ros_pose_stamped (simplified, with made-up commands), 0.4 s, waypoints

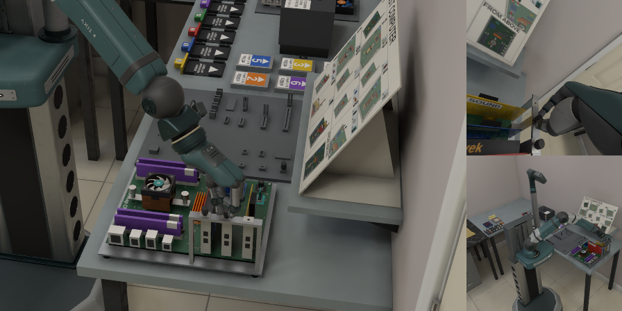R 375 643 150, 4 8 -100, 46 89 9, 0, tips 11 36 124, 16 57 125, 7 44 70. Base. Camera 1377 802 1040, -79 -12 -60, -16 99 2
pose: {position: {x: 0.3745, y: 0.6433, z: 0.1504}, orientation: {x: 0.236, y: 0.971, z: 0.044, w: 0.010}}
gripper: {position: 0.0000}
thumb: {thumb_x: 0.0108, thumb_y: 0.0364, thumb_z: 0.1241}
index: {index_x: 0.0159, index_y: 0.0575, index_z: 0.1254}
middle: {middle_x: 0.0066, middle_y: 0.0442, middle_z: 0.0705}
base: {forward: 0.0000, left: 0.0000, turn_left: 0.000}

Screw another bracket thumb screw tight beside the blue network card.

pose: {position: {x: 0.3741, y: 0.6429, z: 0.1508}, orientation: {x: 0.235, y: 0.971, z: 0.044, w: 0.009}}
gripper: {position: 0.0071}
thumb: {thumb_x: 0.0094, thumb_y: 0.0319, thumb_z: 0.1242}
index: {index_x: 0.0220, index_y: 0.0619, index_z: 0.1253}
middle: {middle_x: 0.0066, middle_y: 0.0441, middle_z: 0.0691}
base: {forward: 0.0001, left: 0.0000, turn_left: -0.001}
